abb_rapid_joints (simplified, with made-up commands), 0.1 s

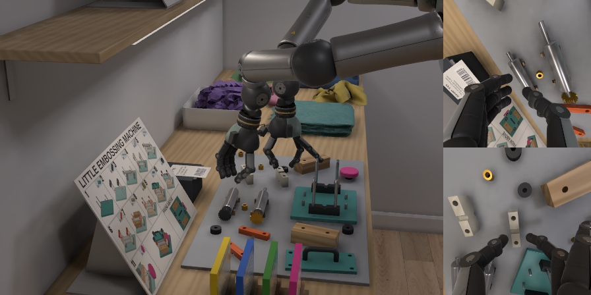R joints 92 22 -127 93 -54 0 -41, 514 -142 71, 0 0 -100, -93 -36 0, 30, tips 0 -25 145, 23 101 130, 0 23 146, -23 103 129. L joints 76 11 -95 69 -70 -22 112, 629 39 100, 24 0 -97, -82 54 -20, 17, tips 0 18 145, 23 -17 146, 0 -17 147, -23 -17 147. Torso joints 879. Base. Camera 337 1568 765, 19 -92 -35, -98 -21 -1
T_ROB_R: MoveAbsJ [92.3,22.1,-126.7,92.9,-54.2,0.4,-40.7], v10, fine, tool0;
T_ROB_R: g_MoveTo 29.7;
T_ROB_R: Set_thumb [0.0,-24.5,144.9];
T_ROB_R: Set_index [23.0,101.3,130.4];
T_ROB_R: Set_middle [0.0,22.9,146.5];
T_ROB_R: Set_ring [-23.0,103.1,128.6];
T_ROB_L: MoveAbsJ [76.0,11.5,-94.8,69.0,-69.8,-22.2,112.3], v10, fine, tool0;
T_ROB_L: g_MoveTo 17.2;
T_ROB_L: Set_thumb [0.0,18.0,144.8];
T_ROB_L: Set_index [23.0,-16.8,146.5];
T_ROB_L: Set_middle [0.0,-16.9,146.8];
T_ROB_L: Set_ring [-23.0,-16.6,146.6];
Set_torso [879.0];
Set_base [0.0,0.0,0.0];

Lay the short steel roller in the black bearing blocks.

T_ROB_R: g_MoveTo 30.2;
T_ROB_R: Set_thumb [0.0,-25.3,144.4];
T_ROB_R: Set_index [23.0,103.1,129.5];
T_ROB_R: Set_middle [0.0,23.1,146.5];
T_ROB_R: Set_ring [-23.0,102.5,128.3];
T_ROB_L: MoveAbsJ [74.2,11.6,-92.7,68.1,-69.8,-23.7,119.3], v100, fine, tool0;
T_ROB_L: g_MoveTo 38.4;
T_ROB_L: Set_thumb [0.0,30.0,144.8];
T_ROB_L: Set_index [23.0,-28.8,146.5];
T_ROB_L: Set_middle [0.0,-28.9,146.8];
T_ROB_L: Set_ring [-23.0,-28.6,146.6];
Set_base [0.1,0.1,0.0];
